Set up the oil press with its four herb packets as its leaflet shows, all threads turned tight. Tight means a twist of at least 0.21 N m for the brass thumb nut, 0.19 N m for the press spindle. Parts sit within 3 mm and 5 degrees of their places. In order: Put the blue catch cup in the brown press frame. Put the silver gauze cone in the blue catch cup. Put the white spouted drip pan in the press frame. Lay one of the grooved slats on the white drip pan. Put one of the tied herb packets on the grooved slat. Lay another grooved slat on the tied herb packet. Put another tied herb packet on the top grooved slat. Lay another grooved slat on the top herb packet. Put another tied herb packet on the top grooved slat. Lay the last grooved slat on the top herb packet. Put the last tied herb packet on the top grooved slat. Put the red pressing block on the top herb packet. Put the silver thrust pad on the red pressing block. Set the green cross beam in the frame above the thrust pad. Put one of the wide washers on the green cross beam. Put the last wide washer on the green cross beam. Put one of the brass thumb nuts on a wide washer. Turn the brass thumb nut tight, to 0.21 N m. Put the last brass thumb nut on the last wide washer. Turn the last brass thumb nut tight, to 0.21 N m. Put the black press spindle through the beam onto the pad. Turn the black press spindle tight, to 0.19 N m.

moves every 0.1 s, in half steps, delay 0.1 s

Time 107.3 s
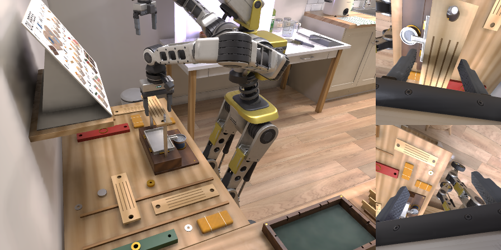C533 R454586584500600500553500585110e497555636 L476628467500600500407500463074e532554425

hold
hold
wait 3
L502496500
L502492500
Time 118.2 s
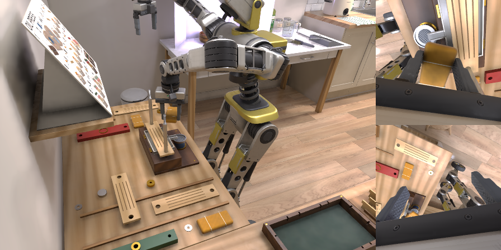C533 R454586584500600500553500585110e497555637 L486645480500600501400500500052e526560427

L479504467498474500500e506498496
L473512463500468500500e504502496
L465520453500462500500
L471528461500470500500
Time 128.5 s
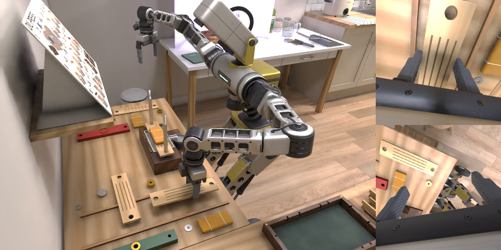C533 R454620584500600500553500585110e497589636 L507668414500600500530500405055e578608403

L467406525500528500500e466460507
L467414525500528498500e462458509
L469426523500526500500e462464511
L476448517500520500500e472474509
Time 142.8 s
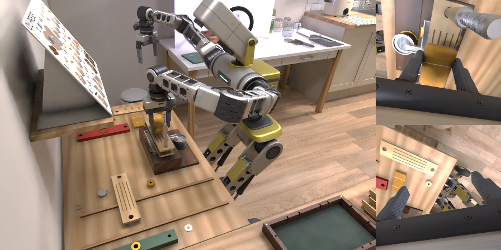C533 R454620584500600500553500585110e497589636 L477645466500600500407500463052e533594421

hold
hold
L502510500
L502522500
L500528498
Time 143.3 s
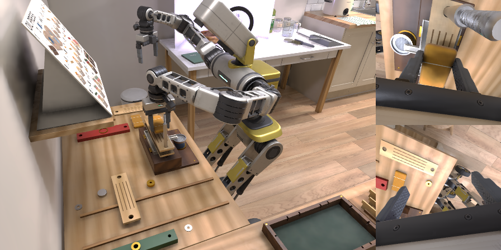C533 R454620584500600500553500585110e497589636 L477647466500600500407500464052e533595421

L498526498
L500520500
L500514500
hold
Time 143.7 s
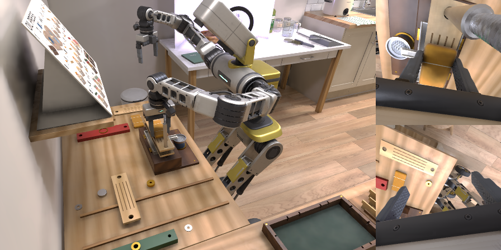C533 R454620584500600500553500585110e497589636 L477652466500600500407500463052e533598420

L500502500
hold
hold
L500500500498498500511
hold
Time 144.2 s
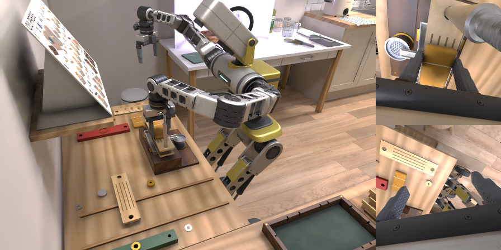C533 R454620584500600500553500585110e497589636 L477653466500600500407500463052e533598420

L500500500500500500500
L500500500e502492502
hold
hold
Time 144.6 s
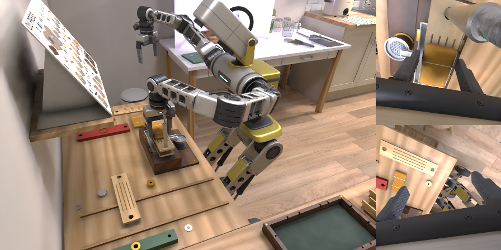C533 R454620584500600500553500585110e497589636 L477653466500600500407500463063e533596420

hold
L500484500
L502468500
L502464500
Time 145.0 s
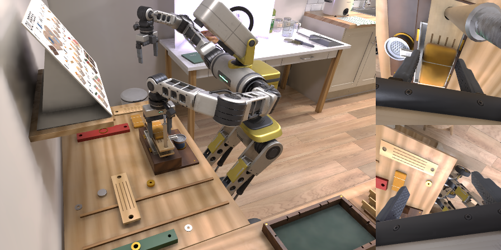C533 R454620584500600500553500585110e497589636 L477652466500600500407500463063e533596421

L502464494
L507454478
L515444462500500498511
L521446453
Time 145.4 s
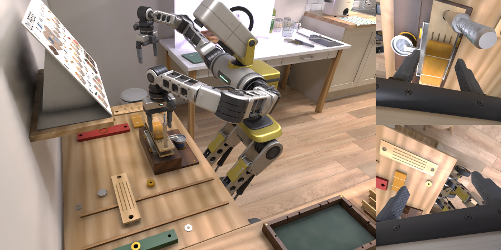C533 R454620584500600500553500585110e497589636 L478643464500600500407500463063e535593420

L521458453498500500500
L517472460
L513482466
L509490450
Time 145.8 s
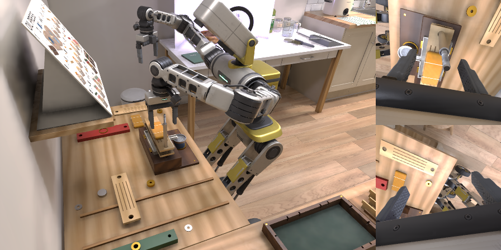C533 R454620584500600500553500585110e497589636 L482633454500600499407499463074e543591416

L506502430498500498500
L498528418
L488550418498500498500e518522484
L480560429
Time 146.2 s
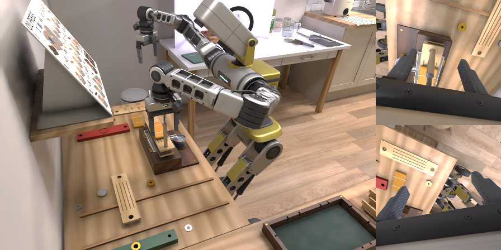C533 R454620584500600500553500585110e497589636 L483636439501600498407500463074e548595412

L479558445
L483546462498498500500
L487534474
L485536474498500500500
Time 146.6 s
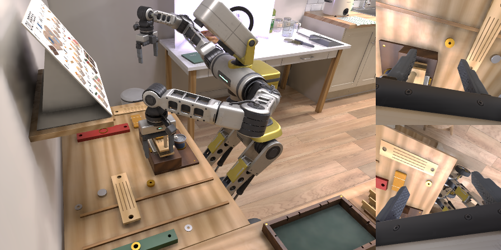C533 R454620584500600500553500585110e497589636 L479647428502600497407500462074e547600411

L479548465
L469564453498500500500
L459570447
L451568445498500500500
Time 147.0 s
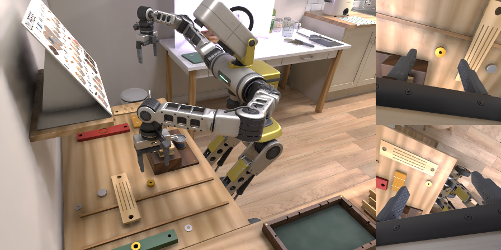C533 R454620584500600500553500585110e497589636 L474659419502600496407500462074e543605412

L447558449
L451536463498500500500
L457518477
L458506483498500502500
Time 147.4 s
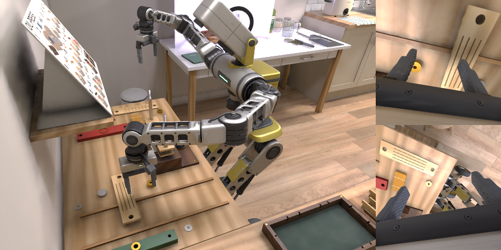C533 R454620584500600500553500585110e497589636 L464669410503600496407501462074e535610416

L456504483
L456502485498500500500
L462502487
L478502493
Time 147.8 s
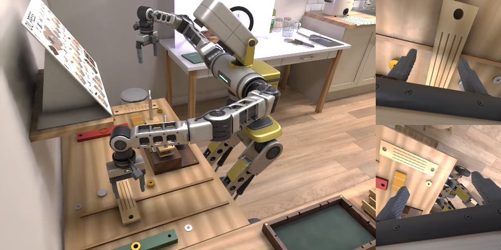C533 R454620584500600500553500585110e497589636 L454670406503600495407500462074e522613427

hold
hold
hold
L502510498
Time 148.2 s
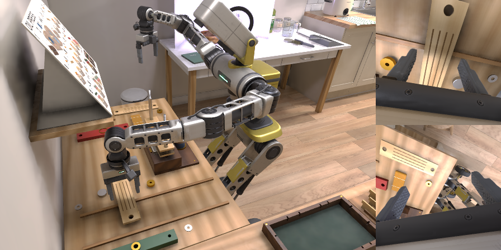C533 R454620584500600500553500585110e497589636 L452670406502600495407500462074e520613428

L502522496
L502532494500498500500
L502532496
L502524498
